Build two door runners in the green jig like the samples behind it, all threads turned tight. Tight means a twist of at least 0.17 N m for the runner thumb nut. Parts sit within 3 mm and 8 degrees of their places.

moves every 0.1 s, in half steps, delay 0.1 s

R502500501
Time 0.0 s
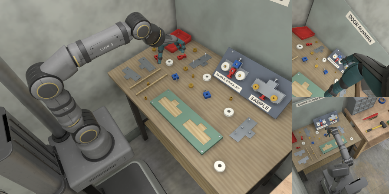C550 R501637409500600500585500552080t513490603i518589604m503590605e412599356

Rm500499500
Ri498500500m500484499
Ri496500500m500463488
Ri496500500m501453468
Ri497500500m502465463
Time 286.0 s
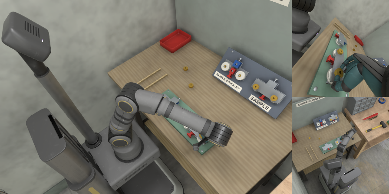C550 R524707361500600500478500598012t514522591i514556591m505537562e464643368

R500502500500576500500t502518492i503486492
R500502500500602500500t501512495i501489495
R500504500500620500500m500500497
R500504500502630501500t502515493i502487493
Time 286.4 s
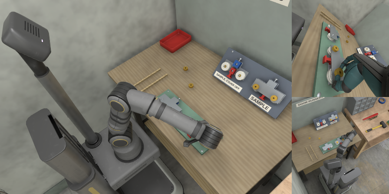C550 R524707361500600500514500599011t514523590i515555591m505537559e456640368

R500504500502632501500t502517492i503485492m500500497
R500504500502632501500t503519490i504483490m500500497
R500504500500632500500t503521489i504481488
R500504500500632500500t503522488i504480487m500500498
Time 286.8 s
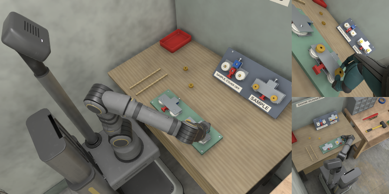C550 R524707360499600500578500563011t514523590i514556591m505537556e436637366

R500504500500630500500m500501498
R500502500499628497500
R499504502498626499500
R499504502498628499500e518508592
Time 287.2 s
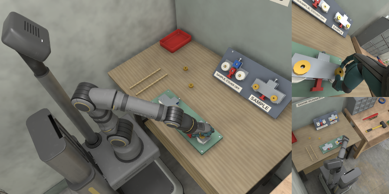C550 R524707360499600501600501493011t513523590i516556591m505538553e424639373

R500504500500630500500t504521489i502480488
R500504500498618499500
R500504500498598499500
R500504500498564499500
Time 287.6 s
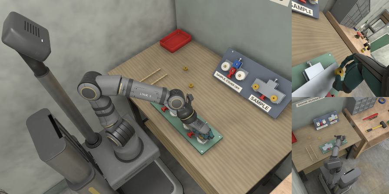C550 R524707360500600501571501430010t513524590i516556591m505538553e428640386

Rt504520490i502481489
R500504500500514500500
hold
hold
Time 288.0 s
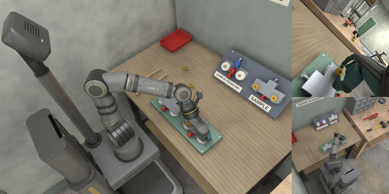C550 R524707360501600500549500413011t514524590i515556591m505538553e433639386

R500504500499500502500
hold
Rt502512495i502488494
R500502500499496502500t500502499i500498499
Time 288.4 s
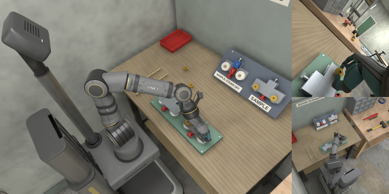C550 R524707360501600500548499412011t514523590i515556591m505538553e433639386

R500502500499482502500t500499500i500501500
R500500500501450503500t499498500i500502500
R501498498501416503500t499497500i500502500
R503496499500390500500
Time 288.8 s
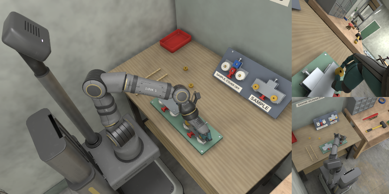C550 R524707361500600500561500421013t514522590i514558591m505538553e431640386

R503496499500376500500i500501500
R503498499499372497500m500500501
R503500497499370497500
R503502497499370497500m500499503
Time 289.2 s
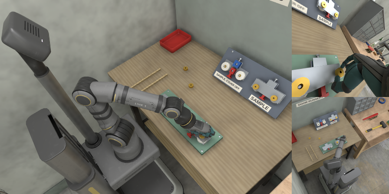C550 R524707361499600501598501478015t514520590i514559591m505538553e424639378

R503502497498368499500m500499504
R503502499498366499500m500499506
R504500499501366498500m500500505
R504498499501364496500m500500504
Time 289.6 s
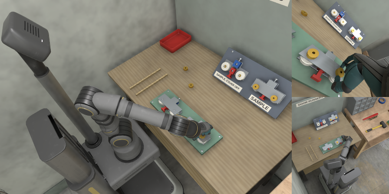C550 R524707361498600500586502550015t514520590i514559591m505536559e429638366

R504498499501364496500
R502498501501364498500
R502500501500366500500m500500501e627528514
R499500502502366501500
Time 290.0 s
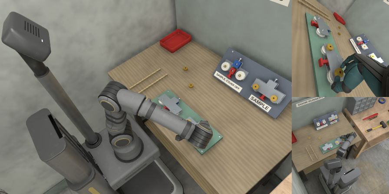C550 R524707360500600499527501596015t514520590i514559591m505537562e450638368

R500502500502372501500
R499500502502390501500
R499500502502416501500
R499500502501450503500
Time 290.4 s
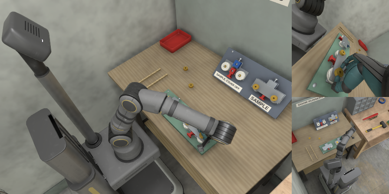C550 R524707361501600500459501591015t514520590i514559591m505537562e467644369

R500500500
Rt500499501
hold
hold
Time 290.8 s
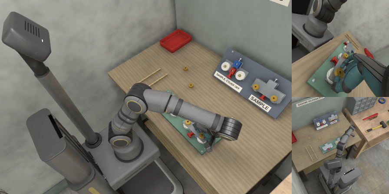C550 R524707361499600500445500584016t514519591i514559591m505537562e470646369

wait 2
Rt501504500i500497501
Rt501505500i500496501
R500500500501508498500i500495500
R500500500500522500500t500501499i500498499
R500500500498550499500t501510495i502491495m500500498
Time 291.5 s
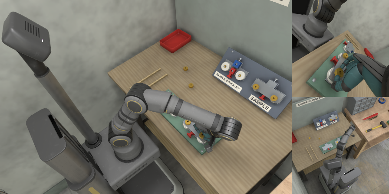C550 R524707361500600500446500584011t514522591i514556592m505537562e470646369

R502502501498578499500t502519490i503483490m500500497
R502502501500604500500t502518492i503484491
R500502500500622500500m500500497
R496502499500632500500t505519491i495484491
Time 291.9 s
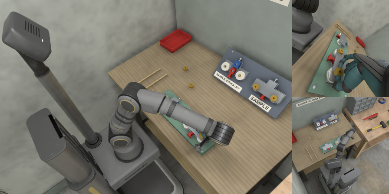C550 R525707361500600499480501598009t511523590i523554591m505537560e464643369

R498502499500636500500t508520489i494484490m500500497
R500502500500636500500t509520489i496483489
R503504499502636501500t508520489i500482489m500500497
R500504500500636500500t505518490i503483490
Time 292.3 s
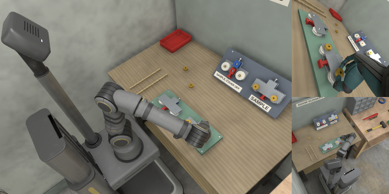C550 R524707360500600499553501585010t513524591i515556592m505537556e445638367

R499504502501636498500t502516491i503484491m500500498
R499502502499634497500t501515492m500501498
R499502502499632497500t500516492
R499502502499630497500t500517492i503483491
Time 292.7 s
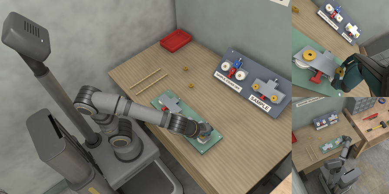C550 R524707360499600500597501523010t517524590i514556591m506537554e427638368

R501502503499630497500
R501502503500632500500
R501504504500634500500t504517491i497482490
R501502503498620499500e561496531
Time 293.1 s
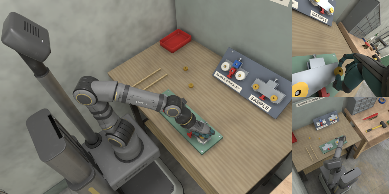C550 R524707360500600501587501451009t512525590i523555591m505538553e425639381

R500502500498598499500
R500502500498564499500i503483490
R502502501498534499500t501516492i503484491
hold
